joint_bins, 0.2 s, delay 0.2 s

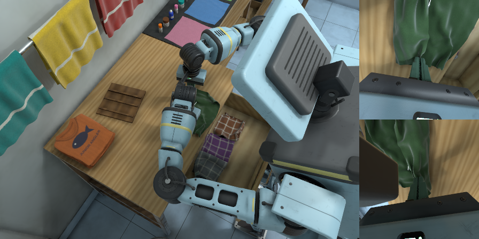R joints 114 24 -81 87 83 -96 -40, 554 -101 867, -1 0 -100, 98 22 -1, 2. L joints 110 18 -82 94 79 -94 -13, 508 40 831, 1 -1 -100, -100 -4 -1, 2. Torso joints 349. Base. Camera 263 494 1811, 24 -41 -88, -87 -48 -2

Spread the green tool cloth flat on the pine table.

128 128 128 128 128 128 128 8 128 128 128 128 128 128 128 8 128 128 128 128
